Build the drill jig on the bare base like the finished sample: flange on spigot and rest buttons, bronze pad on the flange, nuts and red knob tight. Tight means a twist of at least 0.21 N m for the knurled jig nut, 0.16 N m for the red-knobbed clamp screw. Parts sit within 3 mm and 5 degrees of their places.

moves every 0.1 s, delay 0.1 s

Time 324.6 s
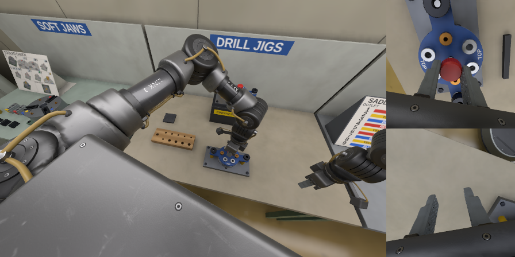C554 R615640281500600500405500468040e649545239 L548652321500600500569500573030e503547341 E528554

L500501501501560500500e504492496
L500501501501559499500e501499499
L500501501501559499500e499502501
L500501501500559499500e500500500
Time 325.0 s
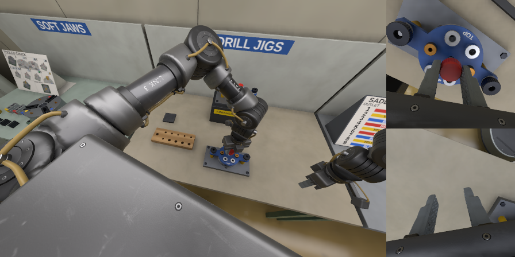C554 R615639281500600500405500468040e649545238 L548651321500600500600500502030e504542340 E528554

L501501501500560499500e499502501
L501501501500560499500
L501501501500560499500e499502501
L501501500500560499500e498503502
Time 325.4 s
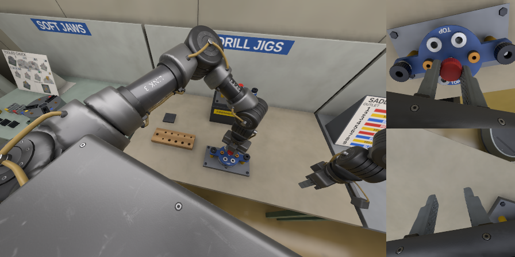C554 R615640281500600500405500468040e649545238 L548651321499600500573500432030e505542339 E528554

L501501500500560499500e498504502
L501501500500560499500e499502501
L501501500500560499500e500500500
L501501500500559499500e499501501
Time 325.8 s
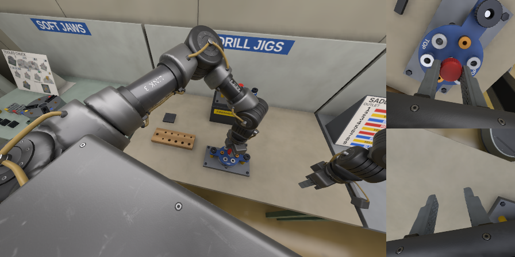C554 R615639281500600500405500468040e649545238 L548651321499600500504500400030e505542339 E528554

L501501500500560499500e500500500
L501501499499560499500e499502501
L501501499499560499500e500501500
L501501499500560500500e498503502
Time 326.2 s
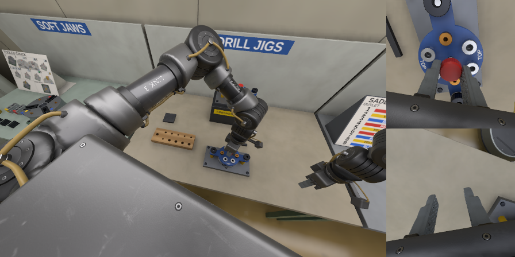C554 R615640281500600500405500468040e649545238 L548652321500600500432500426030e505542339 E528554

L501501499500560500500
L501501499500560500500
L501501499500556500510
L500501499500538500500
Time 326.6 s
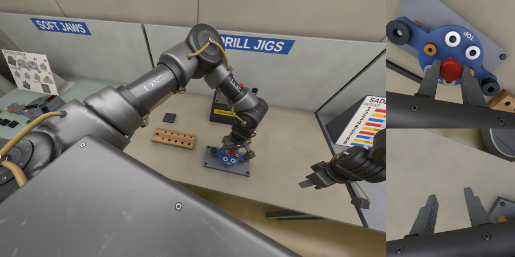C554 R615639281500600500405500468040e649544238 L548651321500600500400500495030e505541338 E528554

L500501499499518500500
hold
L500500500500496500500
L500500500500477500500
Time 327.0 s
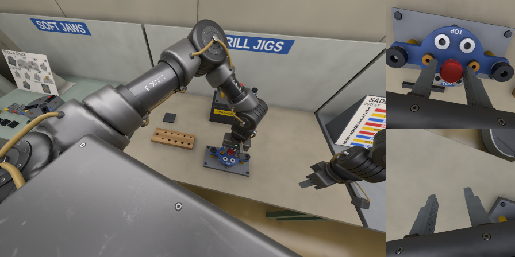C554 R615639281500600500405500468040e648544238 L548652321500600500404500530040e506539337 E528554

L500500500500457500500
L500500500500443500500
L500500501500440500500
L500500500500439500500
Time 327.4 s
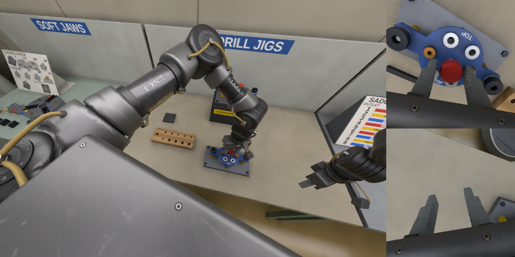C554 R615639281500600500405500468040e649544238 L548652321500600500401500484040e504542340 E528554

L499500500500440500500
L499500500500440500500
L500500500500440500500
L500500500500440500500
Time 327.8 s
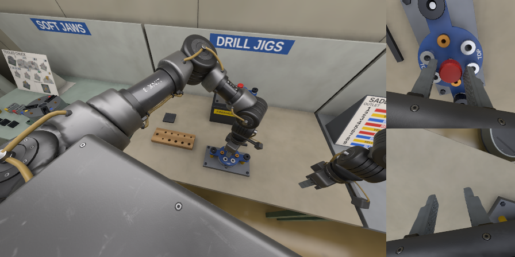C554 R615639281500600500405500468040e649544238 L548652321500600500442500419040e501548342 E528554

L500500500500439500500
L500500500500439500500
L500500500500439500500e496512502
L500500500500439500500
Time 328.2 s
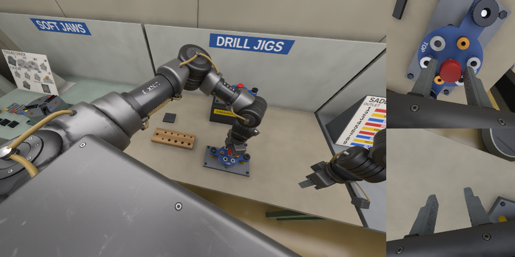C554 R615639281500600500405500468040e649544238 L548652321500600500517500401040e499554344 E528554

L500500500500440500500e497509501
L500500500500440500500e500504500
L500500500500440500500e502500499
L500500499499440500500e503497499
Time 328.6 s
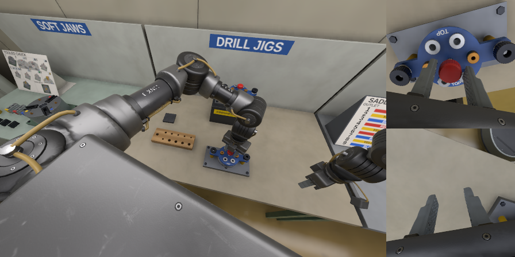C554 R615640281500600500405500468040e649545238 L548652321500600500582500443040e498558344 E528554

L500500499499439500500
L499500500499439500500e501499500
L499500500500439500500
L499499500500440500500e501496500
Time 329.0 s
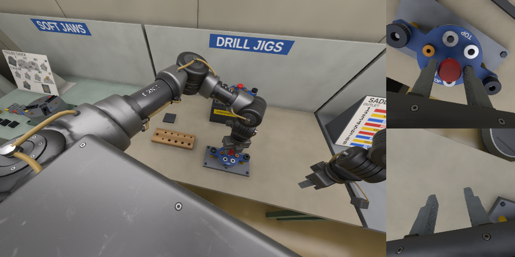C554 R615640281500600500405500468040e649545238 L548652321500600500598500519040e498559345 E528554

L500500499500439500500e502500499
L500499500500439500500e500499500
L500500500499440500500e500500500
L499501500499440500500e500500500
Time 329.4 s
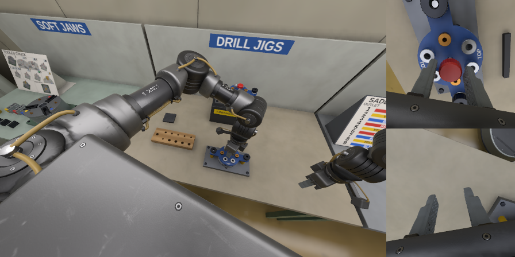C554 R615640281500600500405500468040e649545238 L548652321500600501555499583040e498558344 E528554

L500500501499443500500e503495499
L500500500500461500500
L500499500500482500500
hold
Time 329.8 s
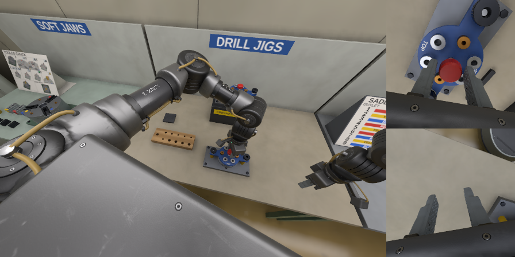C554 R615640281500600500405500468040e649545238 L548652321500600500488500599040e498557344 E528554

hold
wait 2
L500500500500501500460
hold
hold
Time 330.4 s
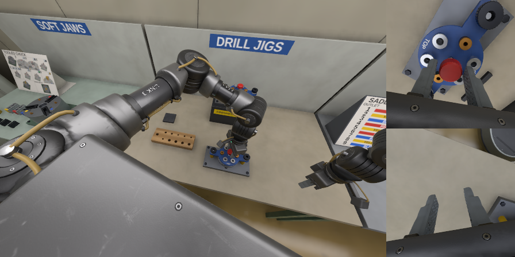C554 R615640281500600500405500468040e649545238 L548652321500600500485500599040e498557344 E528554

hold
L500500500500503500500
L500500500500522500500
L500500500500542500500
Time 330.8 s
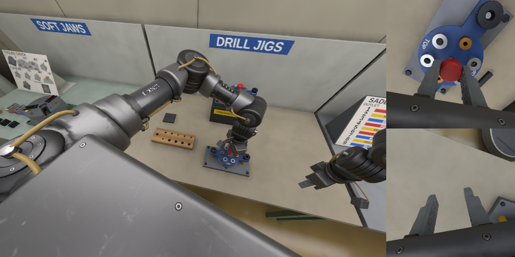C554 R615640281500600500405500468040e649545238 L548652321500600500486500599030e498557344 E528554

L500500500500556500500e506485497
L500500500500560500500
L500500500501561500500
L500500500501561500500
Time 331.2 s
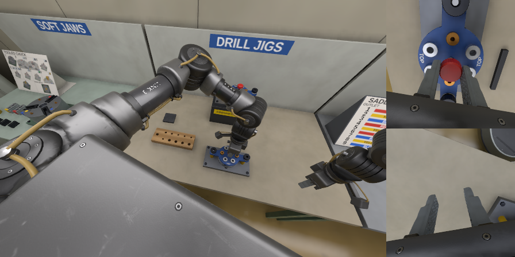C554 R615640281500600500405500468040e649545238 L548652321500600500547500588030e500553343 E528554

L500500500500560500500e506484496
L500500500500561500500
L500500500501560499500
L500500501501560499500e506484494
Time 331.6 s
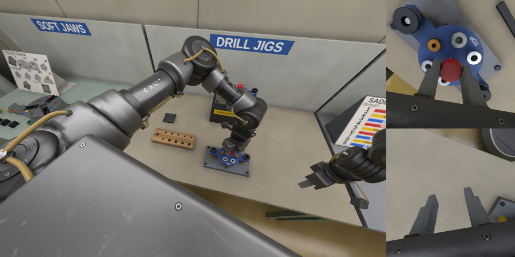C554 R615640281500600500405500468040e649545238 L548652321500600500596500528030e502547342 E528554

L500500501500560499500e506489494
L501500501500561499500e504493496
L501500501500560499500e500500500
L501500500500560499500e501500499
